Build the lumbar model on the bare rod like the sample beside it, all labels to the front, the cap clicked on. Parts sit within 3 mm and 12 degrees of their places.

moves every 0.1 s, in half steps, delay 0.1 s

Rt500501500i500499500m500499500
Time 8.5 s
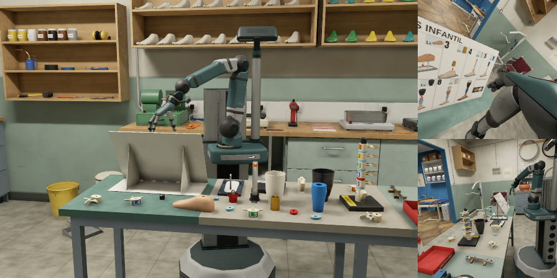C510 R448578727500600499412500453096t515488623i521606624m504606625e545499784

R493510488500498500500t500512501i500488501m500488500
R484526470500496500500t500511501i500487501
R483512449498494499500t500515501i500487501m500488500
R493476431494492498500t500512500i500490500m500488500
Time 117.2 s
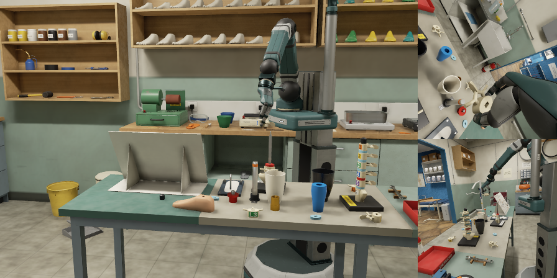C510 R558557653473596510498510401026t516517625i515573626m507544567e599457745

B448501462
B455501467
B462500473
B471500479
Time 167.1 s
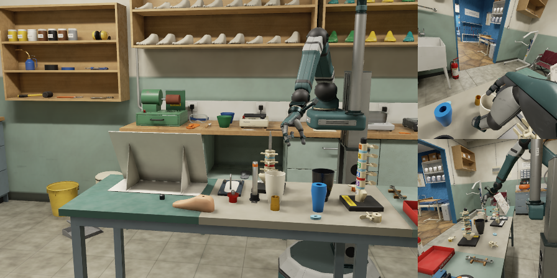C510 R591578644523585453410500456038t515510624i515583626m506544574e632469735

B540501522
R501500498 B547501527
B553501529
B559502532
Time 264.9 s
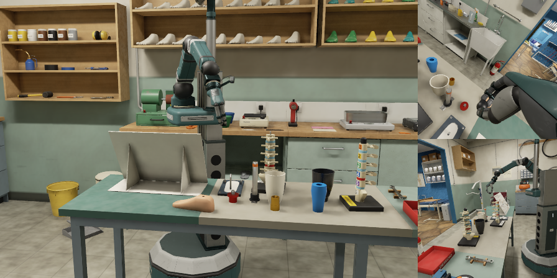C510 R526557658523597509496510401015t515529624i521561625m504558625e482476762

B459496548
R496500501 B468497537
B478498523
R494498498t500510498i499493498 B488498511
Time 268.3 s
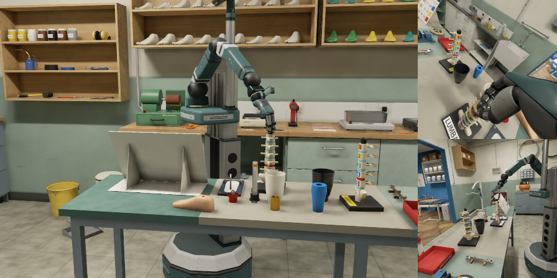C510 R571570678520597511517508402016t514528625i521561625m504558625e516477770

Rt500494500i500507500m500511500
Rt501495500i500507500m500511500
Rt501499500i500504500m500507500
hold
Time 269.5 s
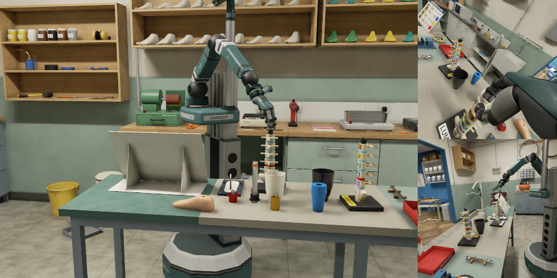C510 R571565679522598499522494403030t515524624i521569625m504569625e514472774

hold
hold
hold
Rt500507500i500496500m500495500
hold
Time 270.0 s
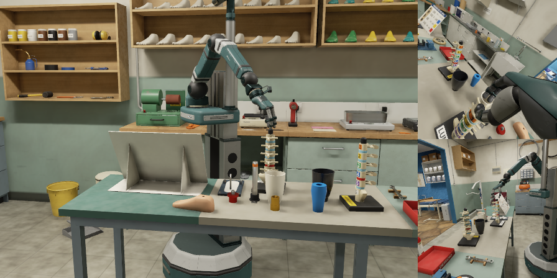C510 R571565679522598498522493403028t515525625i521568625m504569625e514472774

Ri500496500
Rt500505500i500496500m500495500
Rt500505500i500496500m500495500
Ri500496500
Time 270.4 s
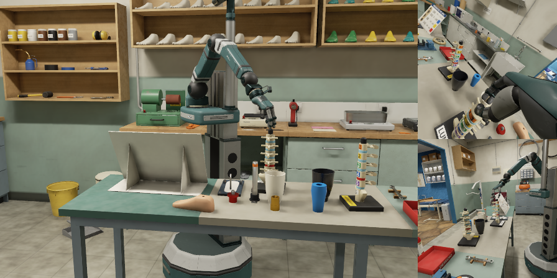C510 R571565679522598499522494403016t515532625i521563625m504563625e514472774

Rt500505500i500495500m500495500
Rt500505500i500495500m500495500
Rt500505500i500495500m500495500
Rt500505500i500495500m500495500
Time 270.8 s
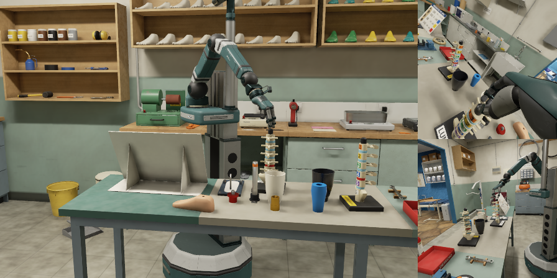C510 R571565679522598499522494403003t515538625i521557625m504556625e514472774

Rt500505500i500495500m500495500
Ri500495500m500495500
R500504500t500505498i500497499m500499499
R500514500t502517493i499490495m501495497
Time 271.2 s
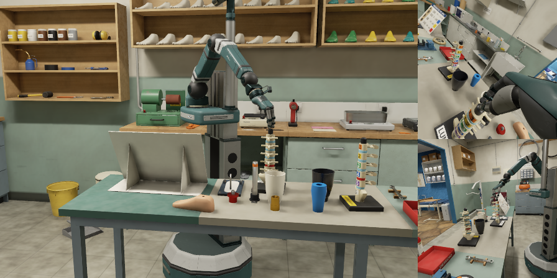C510 R571565679522598499522494403000t515542625i521553626m504551625e514472774

R500518500t503529486i498482491m501492495
R499524502500500500500t503524490i499485494m501493497
R501530498t502517493i499489496m500496499
R501534496t501511496i497494498m500499500
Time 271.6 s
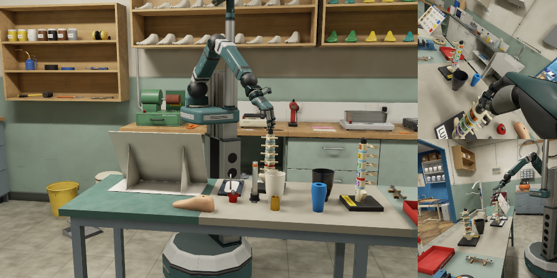C510 R571566679522597498522492403000t515545624i524550625m504549623e515473774

R501538496t501506498i497498499m500501501
Rt501505499
R503532497i499496498
R503524497
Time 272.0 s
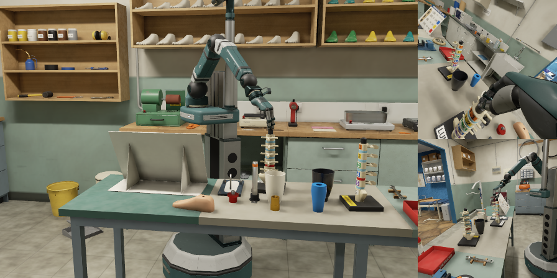C510 R571566679522597497522492403000t515543624i522552625m505548623e515473774

R503510497
R503496497
R503488497
hold
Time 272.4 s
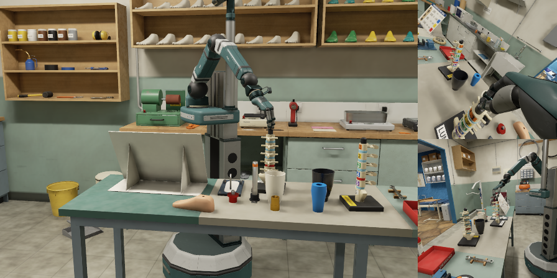C510 R571565678522598499522494403000t515544624i522553625m504550624e514472774

Rt501507497i499495498
Rt501508497i499494498m500499500
Rt501509496i499493497m500498499
Rt501506497i499495498m500500499
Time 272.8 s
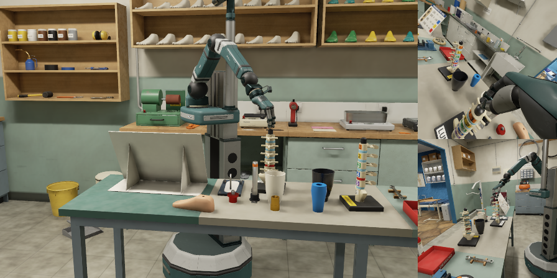C510 R571565678522598498522493403000t515545624i521553625m504550625e514472774

Rt501496500i500503500m500508501
Rt500484500i500513500m500516501
Rt500480501i500514500m500514501
Ri500513500m500512500
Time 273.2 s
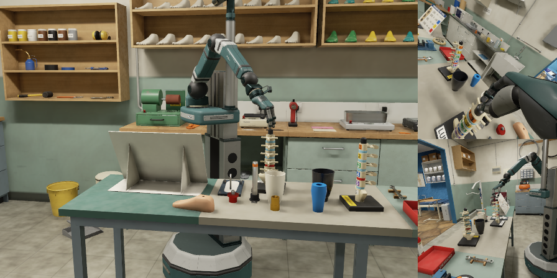C510 R571565679522598498522493403014t515533624i521562625m504563625e514472774

Rt500491500
hold
hold
hold
hold
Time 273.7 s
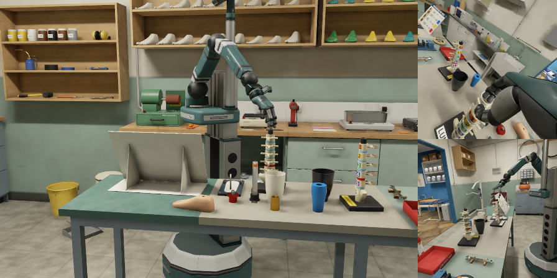C510 R571565679522598498522493403029t515525624i521569625m504569625e514472774

R500506500502500501500
R501516498506502502500
R501522496506502502500
R499524498
R498518499
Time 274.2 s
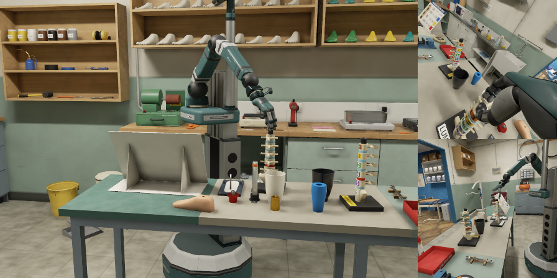C510 R571568678521598501522496402029t515525624i521569625m504569625e515474773

hold
hold
hold
Rt500504500i500496500m500496500
hold
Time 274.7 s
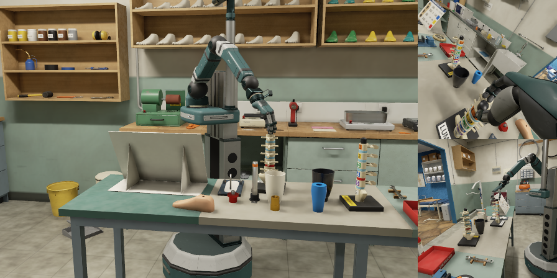C510 R571570678521598501522496402028t515525624i521569625m504568625e516475772

Rt500504500i500496500m500495500
Rt500501500i500495500m500495500
Rt500499500m500495500
Ri500495500m500495500
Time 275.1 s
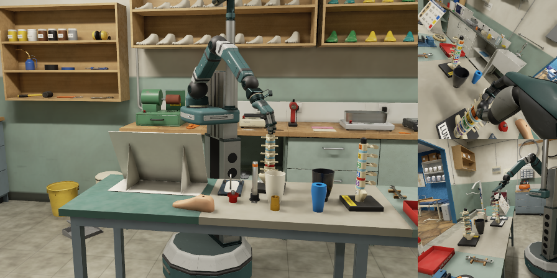C510 R571570678521598501522496402020t515527624i521563625m504563625e516475772

Rt500499500i500495500m500495500
Ri500495500m500495500
Rt500502500i500499500m500500499
Rm500501500
R499498502
R499494502t500501500
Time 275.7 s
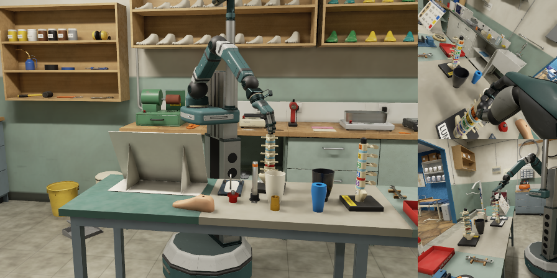C510 R571570678521598501522496402018t515527624i521560626m504559625e516475772

R500494500
Rm500499499
hold
Rt500503499i500497499m500498499
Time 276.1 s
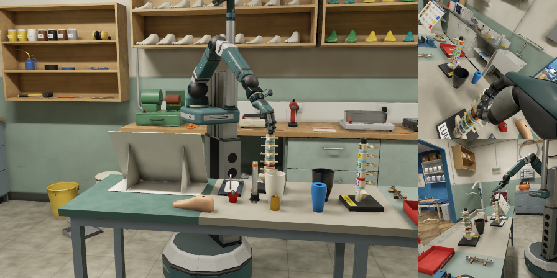C510 R571569678521598501522496402017t515527625i521560625m504559626e515475772

Rt500503500m500498500
hold
Ri500499500
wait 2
Rt500501500m500499500
Rt500499500i500500499m500499500
Rt500498500i500502500m500502500
R499498502t500496500i500505500m500505500
Rt500491499i500512500m500511499
Rt500481499i500523500m500524499
Rt500471499i500531500m500528500
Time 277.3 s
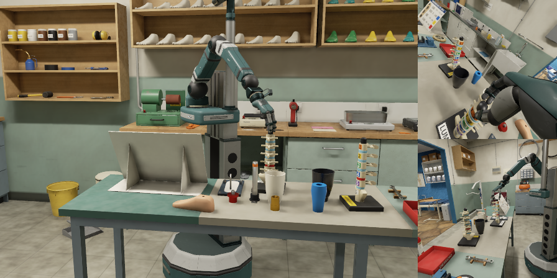C510 R571569678521598501522496402037t515518625i522572626m504570625e515474772

Rt501473500i500531500m500533501
R500500500t501483500m500524500
Rt500490499i499510499m500515499
Ri499504499
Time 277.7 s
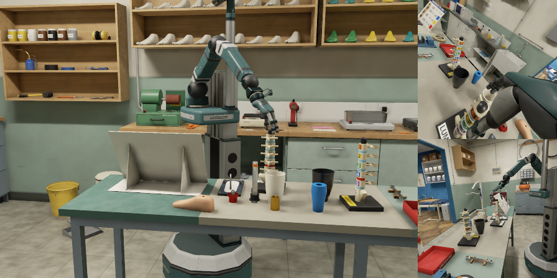C510 R571569678521598501522496402096t515491624i522602625m504603626e515474772

hold
R500496500
R500490500
R498476506498498499500
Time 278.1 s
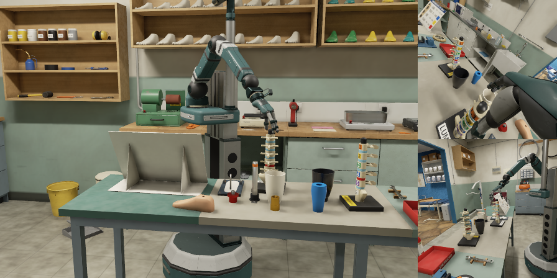C510 R571569678521598501522496402096t515489623i521604625m504605625e515474772

R491456516496496501500
R478448541486488504500
R462454574475480507500
R452462594468476510500
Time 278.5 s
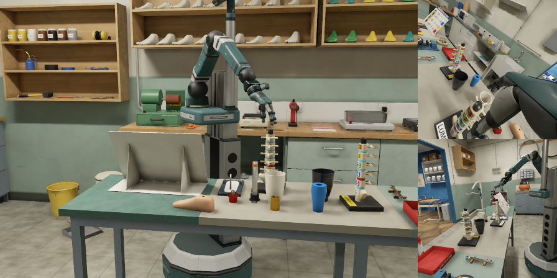C510 R567559686519598492530487406096t515489623i521604625m504605625e510464783

R449468600466478509500
R454474589471484506500
R463480571478488504500
R479488544485492502500
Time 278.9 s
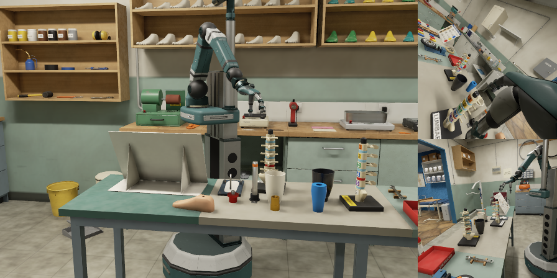C510 R556552705516595472543468416096t515489623i521604625m504605625e501454800

R493496519
hold
hold
hold
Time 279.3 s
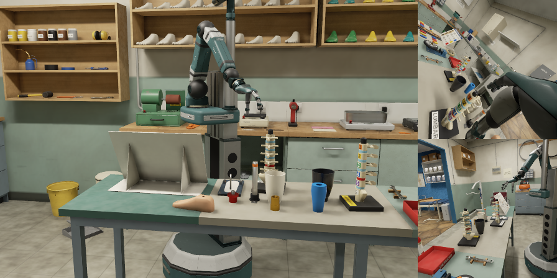C510 R555552707516594470544466417096t515489623i521604625m504605625e500453803

hold
hold
R500500500500500500500
hold
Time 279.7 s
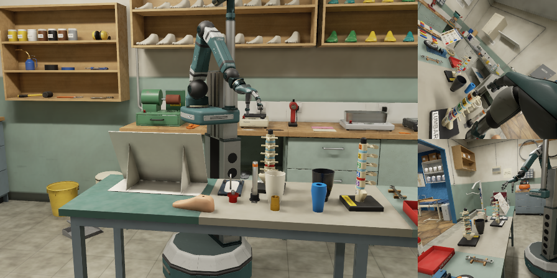C510 R555552707516594470544466417096t515489623i521604625m504605625e500453803

hold
hold
hold
hold
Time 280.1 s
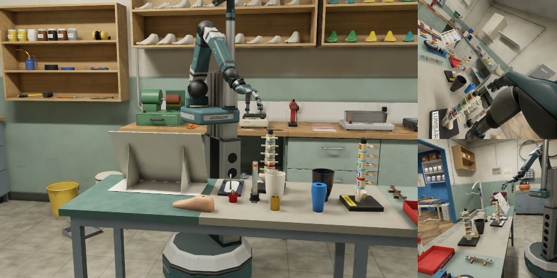C510 R555552707516594470544466417096t515489623i521604625m504605625e500453803

done
